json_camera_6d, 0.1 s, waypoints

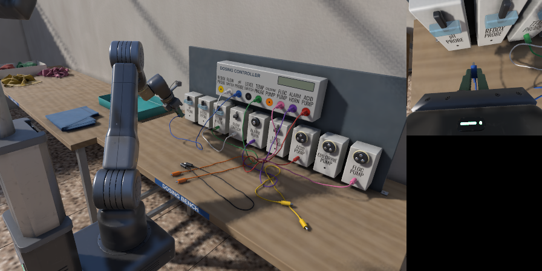R -120 -111 1429, 41 58 70, 67 33 -67, 13. Base. Camera 615, 1 -90 -43
{"arm": {"position": [-0.120, -0.111, 1.429], "rotation": [0.621, -0.743, 0.251, 0.667, 0.331, -0.668], "gripper": 0.013}, "base": [0.000, 0.000, 0.000]}

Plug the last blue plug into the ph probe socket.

{"arm": {"position": [-0.120, -0.100, 1.491], "rotation": [0.583, -0.763, 0.280, 0.708, 0.309, -0.635], "gripper": 0.000}, "base": [0.001, 0.000, -0.001]}
